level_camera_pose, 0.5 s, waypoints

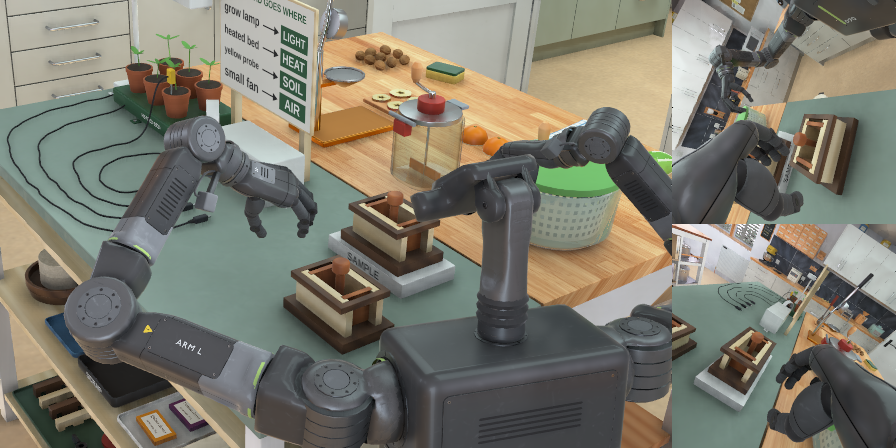R 323 755 1547, -29 95 10, -63 -27 73, 33, tips 15 23 124, 23 71 126, 6 71 125, -10 40 66, -21 39 60. L -50 766 1408, 13 93 35, -99 14 1, 49, tips 15 -15 125, 21 -79 126, 4 -79 125, -12 -79 122, -27 -81 109. Base. Camera 947, 2 47 88, 100 -5 0
R581689637471595510437473573033t500500500i500500500m500500500r500500500l500500500 L487692602513593535401514501049t500500500i500500500m500500500r500500500l500500500 B500500500

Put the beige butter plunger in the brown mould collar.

R581689637471595509437474573033i500499500 L488691602513593535401514501049m500499499r500499500
